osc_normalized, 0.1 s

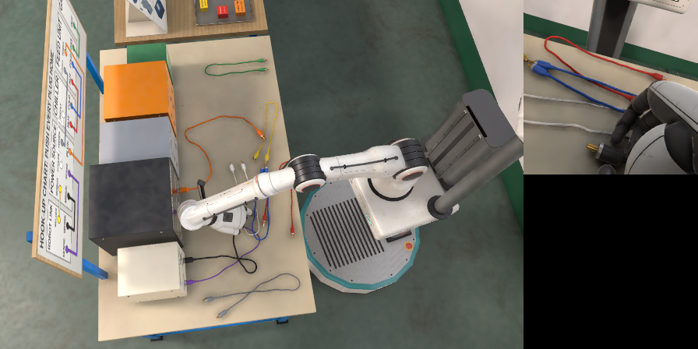R 637 -121 5, -7 -30 -95, -91 41 -6, 17, tips 24 39 155, 25 94 156, 9 62 105, -14 57 94, -30 56 85. Base. Camera 744 395 1683, -15 -35 -93, -94 33 3

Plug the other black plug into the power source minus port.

[-0.001, 0.001, -0.011, 0.038, -0.024, -0.009, 0.76, 0.000, 0.000, 0.000, 0.000, 0.000, 0.000, 0.000, 0.000, 0.000, 0.000, 0.000, 0.000, 0.000, 0.000, 0.000, 0.000, 0.000, 0.000]
